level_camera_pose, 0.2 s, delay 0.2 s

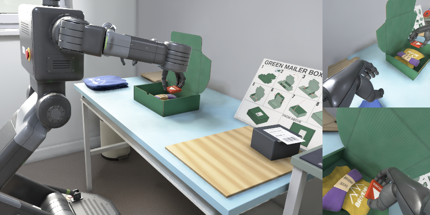R 66 384 1357, 8 100 4, 84 -9 54, 55, tips 16 11 125, 21 81 125, 4 80 126, -13 78 122, -28 76 109. L -170 335 1637, 11 90 -43, -97 0 -25, 42, tips 15 -18 124, 21 -75 125, 4 -75 125, -12 -76 122, -28 -77 109. Base. Camera 1253, 1 34 94, 100 -4 0
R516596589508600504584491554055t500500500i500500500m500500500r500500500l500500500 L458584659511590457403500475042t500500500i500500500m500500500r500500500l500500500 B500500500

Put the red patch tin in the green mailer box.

R516612591500600500584500555040t501523497i500488499m500489497r500498500 L458584659511590458403500475042r500501500
